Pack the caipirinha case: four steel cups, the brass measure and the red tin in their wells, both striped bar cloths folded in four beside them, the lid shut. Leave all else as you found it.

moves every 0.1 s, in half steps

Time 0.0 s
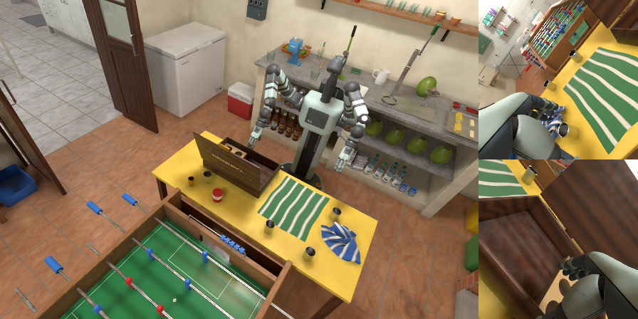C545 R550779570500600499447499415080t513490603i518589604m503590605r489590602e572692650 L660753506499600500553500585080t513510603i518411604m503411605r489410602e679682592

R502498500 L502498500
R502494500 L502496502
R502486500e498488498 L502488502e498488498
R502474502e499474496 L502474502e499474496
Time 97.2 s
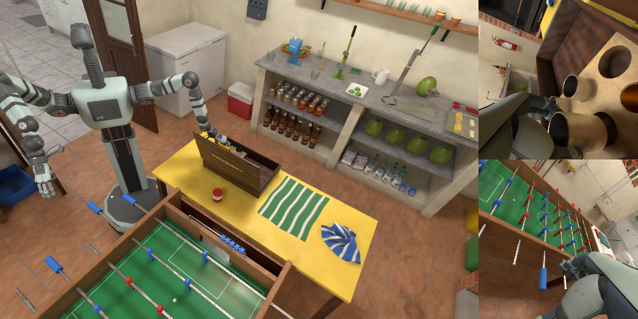C545 R317737432500600500537500407080t513490603i518589604m503590605r489590602e265650496 L496790569507596528402501521043t513488604i520432605m505433605r492464547e450676573

hold
L497500495t501474494i498514498m501513497
L496504489
L495502493
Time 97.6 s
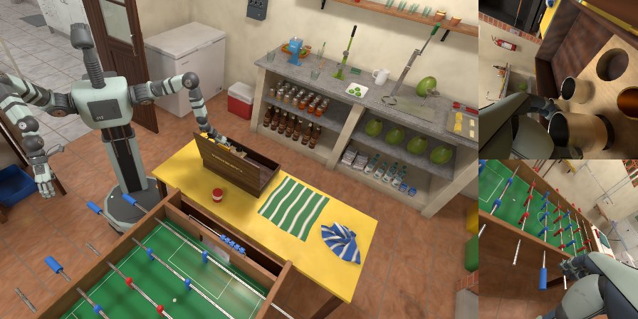C545 R317737432500600500537499407080t513490603i518589604m503590605r489590602e265650496 L496790567507596528402501521043t513488604i520432605m506432605r492464547e450677572

hold
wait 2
L498498502
L498502500
L500504500
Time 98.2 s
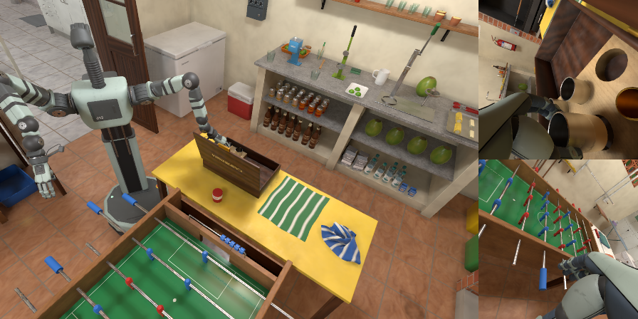C545 R317737432500600500537499407080t513490603i518589604m503590605r489590602e265650496 L496791567507596528402501521043t512488604i520432605m506432605r492464547e450678572

L500506502
L498508502
L498508502
L498508502
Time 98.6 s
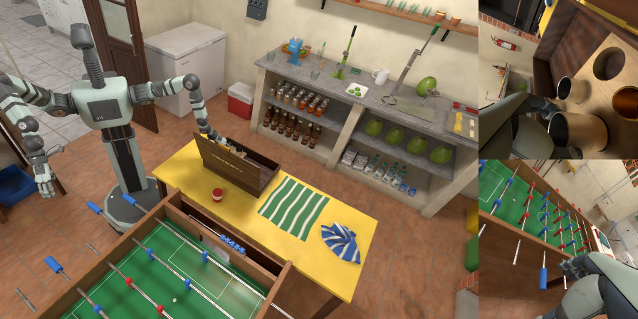C545 R317737432500600500537500407080t513490603i518589604m503590605r489590602e265650496 L496793567507596528402501521043t512488604i520432605m506432605r492464547e451679572

L496510499
L496510499
L498508502
L498496502t504475494i499513498m499513497
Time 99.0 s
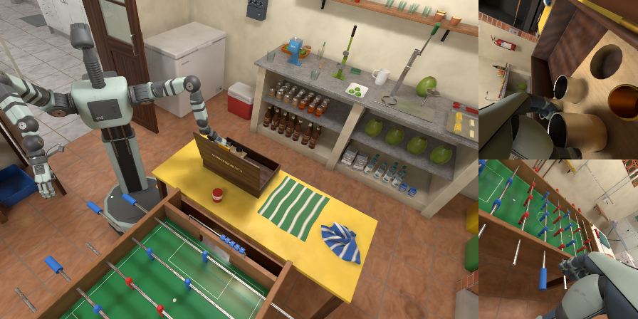C545 R317737432500600499537499407080t513490603i518589604m503590605r489590602e265650496 L496795568508596528402502521043t511488604i519432605m506432605r492464547e452682572

L496494499
hold
hold
hold
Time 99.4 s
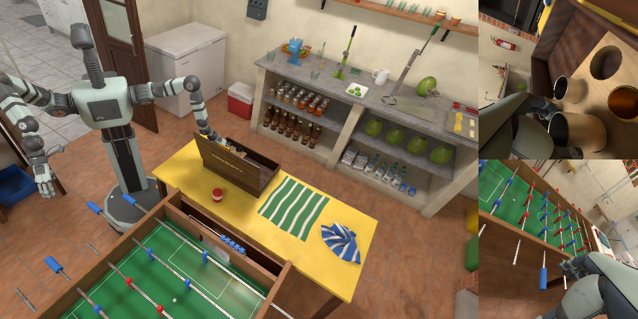C545 R317738432500600500537500407080t513490603i518589604m503590605r489590602e265650496 L496795567507596528402501521043t513488604i520432605m505433605r492464547e452681572

hold
hold
L498494502
L498492502
L496494501
